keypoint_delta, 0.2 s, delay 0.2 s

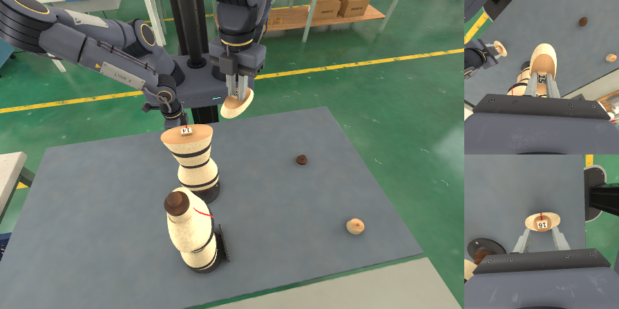R -211 627 536, 0 100 0, 1 0 100, 44. L 6 336 427, 0 100 0, 86 0 -50, 17. Base. Camera 691, -1 81 58, 100 2 0

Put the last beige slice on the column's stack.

R498508503504499500497499499 L422491452479500500522500498 B500500500
